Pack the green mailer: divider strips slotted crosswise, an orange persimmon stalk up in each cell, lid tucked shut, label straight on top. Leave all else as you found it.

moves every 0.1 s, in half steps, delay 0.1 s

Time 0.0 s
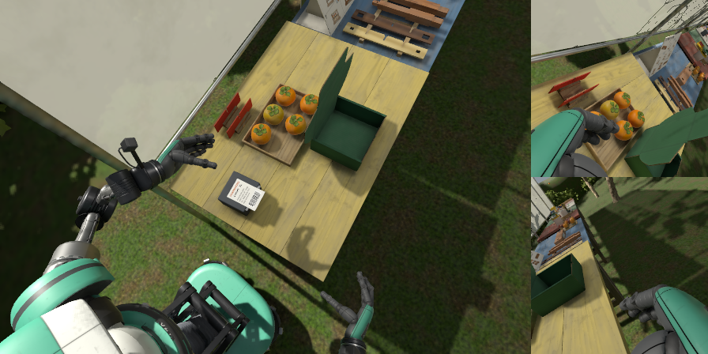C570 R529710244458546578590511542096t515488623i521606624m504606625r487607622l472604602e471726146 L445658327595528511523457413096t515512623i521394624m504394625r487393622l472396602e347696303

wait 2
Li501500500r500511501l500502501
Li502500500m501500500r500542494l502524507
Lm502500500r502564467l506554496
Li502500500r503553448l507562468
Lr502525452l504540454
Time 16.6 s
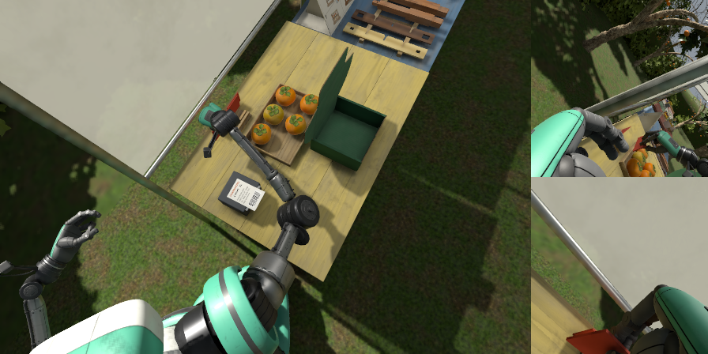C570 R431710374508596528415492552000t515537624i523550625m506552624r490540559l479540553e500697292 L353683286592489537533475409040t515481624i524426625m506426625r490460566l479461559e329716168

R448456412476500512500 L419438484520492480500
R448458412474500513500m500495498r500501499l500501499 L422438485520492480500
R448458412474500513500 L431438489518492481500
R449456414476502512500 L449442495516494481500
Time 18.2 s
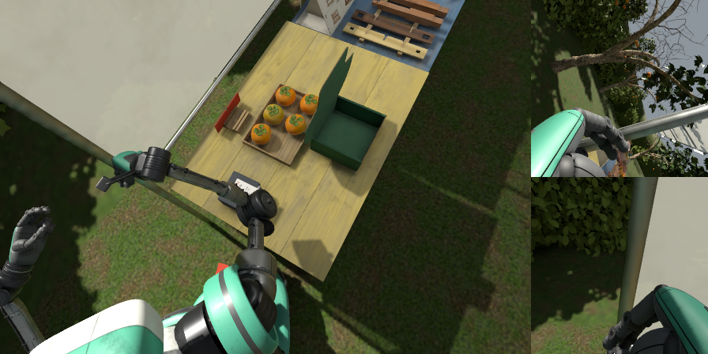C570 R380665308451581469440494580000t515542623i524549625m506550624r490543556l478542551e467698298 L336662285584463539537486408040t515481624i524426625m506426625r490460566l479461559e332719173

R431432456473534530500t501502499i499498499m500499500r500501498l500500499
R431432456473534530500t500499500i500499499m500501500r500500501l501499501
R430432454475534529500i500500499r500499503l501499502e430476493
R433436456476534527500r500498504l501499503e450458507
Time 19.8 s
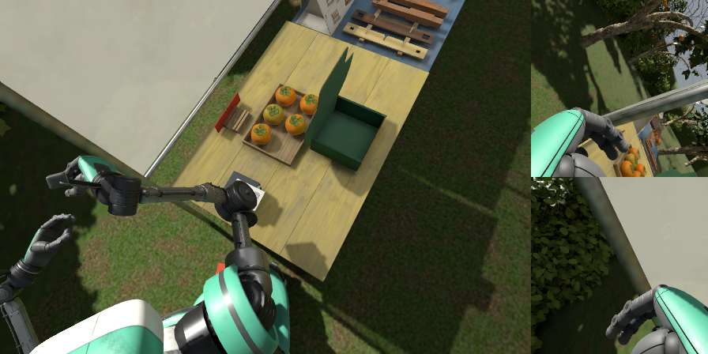C570 R375639302416549476477507597031t515523624i524569626m506570625r490539564l479539559e460689301 L340686283595491530526469409040t515481624i524426625m506426625r490460566l479461559e327714170

R595488546r500500502 L519606495464522530500
R595488546r500501501e576498505 L521606494464522530500
R596488543e588492504 L521606494464524530500
R598486543l501500500e576494499 L523606494464524530500
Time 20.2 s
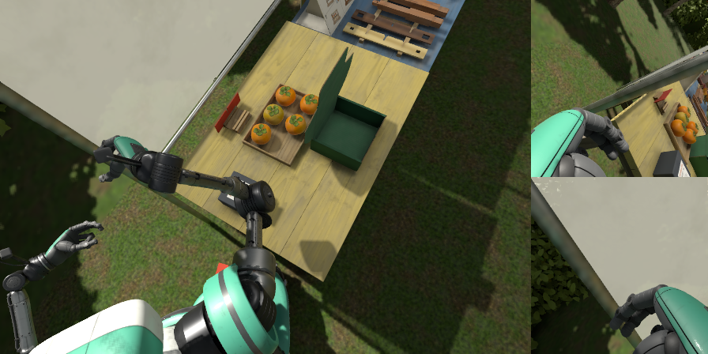C570 R392637311416549476477507597040t515519624i524574625m506574625r490540566l478539560e470690302 L344707281598514515520453414040t515481624i524426625m506426625r490460566l479461559e323710171

R596486543e575494495 L524606496465522532500
R590488543e576490490 L524608496465522532500
R574490537e558492491 L524608498464522530500
R554492525 L524608498464524530500
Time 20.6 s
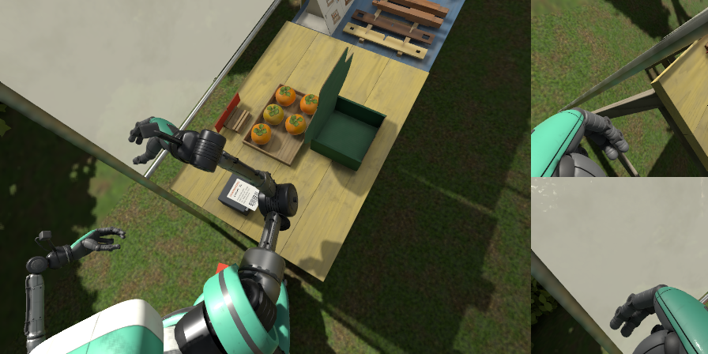C570 R412634319416549476477507597040t515519624i524574625m506574625r490540566l479539560e487689301 L349730280593536492519437425040t515481624i524426625m506426625r490460566l479461559e320708178

R528496513 L524610496464524530500
L524608496464522530500
L526610497466522529500
L528610497466524529500
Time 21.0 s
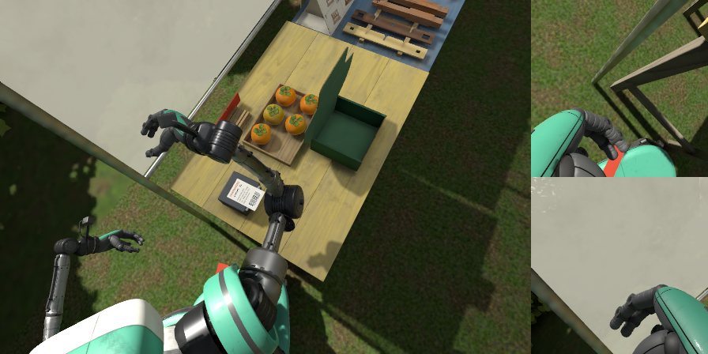C570 R417633322416549476476507597040t515519624i524574625m506574625r490540566l479539560e491689300 L354757278578550463523422442040t515481624i524426625m506426625r490460566l479461559e324709195

L528612497465524532500
L528608497466522529500
L522590496474518526500
L516566498480514520500
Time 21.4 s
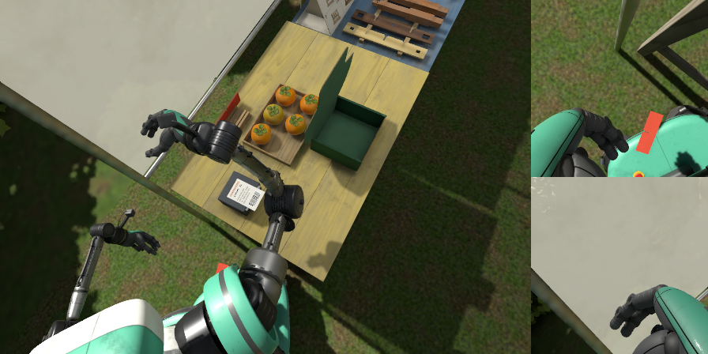C570 R417633322416549476477507597040t515519624i524574625m506574625r490540566l479539560e491689300 L358777277562553442530416456040t515481624i524426625m506426625r490460566l479461559e332711208

L508534498
L504510499497502505500
hold
hold
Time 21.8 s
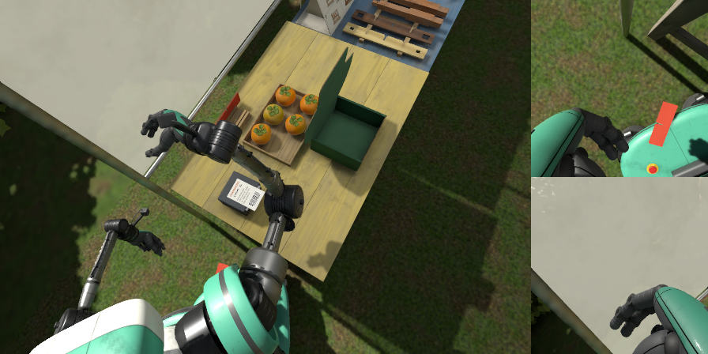C570 R417633322416549476476507597040t515519624i524574625m506574625r490540566l479539560e491689300 L360783276555553435534415460040t515481624i524426625m506426625r490460566l479461559e338711215

L500500500
L500502500
L500506500
R500498500e496500507 L502512499e502516499
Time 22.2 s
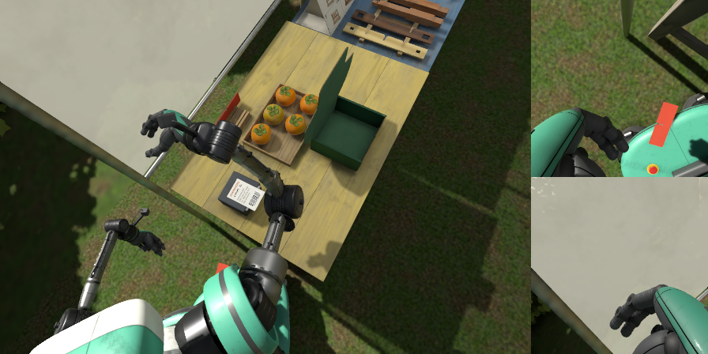C570 R417633322416549476476507597040t515519624i524574625m506574625r490540566l479539560e491689300 L359784276555553436534415460040t515481624i524426625m506426625r490460566l479461559e338711215

Re495500512 L501516498e501526496
R500498500e494502516 L499520498e499534496
Re492500517 L498520501e497534497
Re490502519 L502526499e498538499
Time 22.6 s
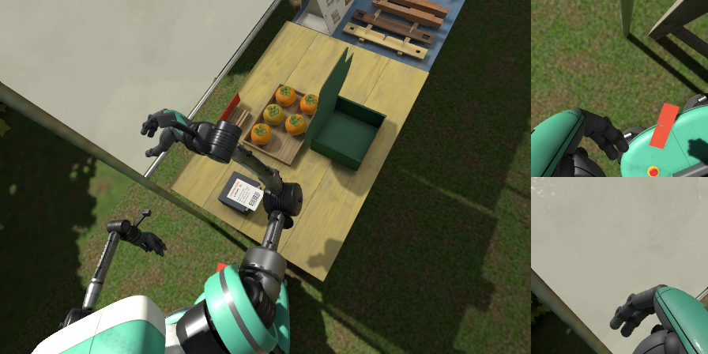C570 R417633322416549476477507597040t515519624i524574625m506574625r490540566l479539560e490689303 L360788276555553436534415460040t515481624i524426625m506426625r490460566l479461559e338717215

Re491502521 L502528499e498542499
R501496498e489502521 L500532500e495546497
Re486502524 L499536498498500499500e493552498
Re484502525 L500538500e493556498
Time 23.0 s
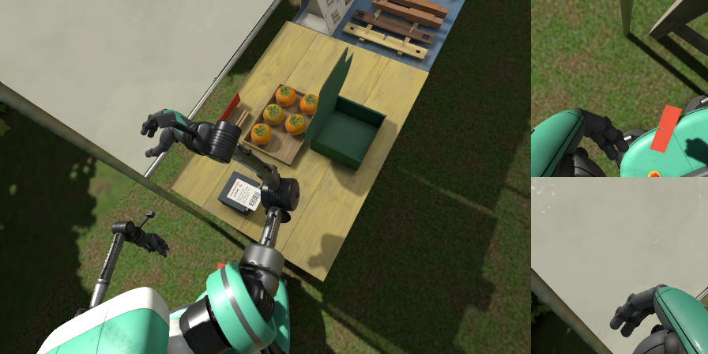C570 R417633322416549476477507597040t515519624i524574625m506574625r490540566l479539560e488690307 L360795276556552435534415460040t515481624i524426625m506426625r490460566l479461559e337727214

Re484502525 L498538501500500500500e493558496
Re483502523 L500540500e493558496
Re483502523 L500544500e493560498
Re481502523 L502546499e493562498
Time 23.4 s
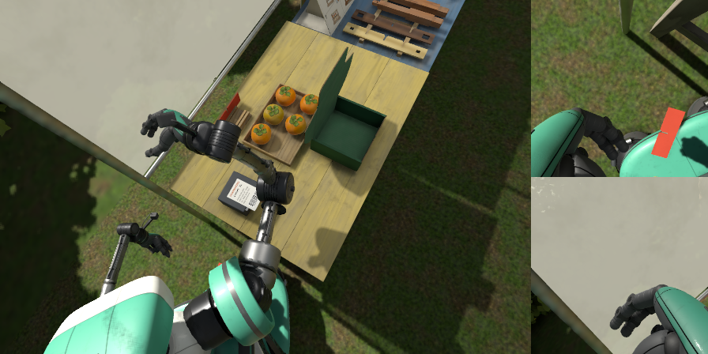C570 R417633322416549476477507597040t515519624i524574625m506574625r490540566l479539560e485690311 L360803276556552435534415460040t515481624i524426625m506426625r490460566l479461559e336736213

Re479502522 L500546500e493562498
Re478502520 L500546500e495562497
Re478502518 L500546500e496562499
Re479502516 L502546499e496562499
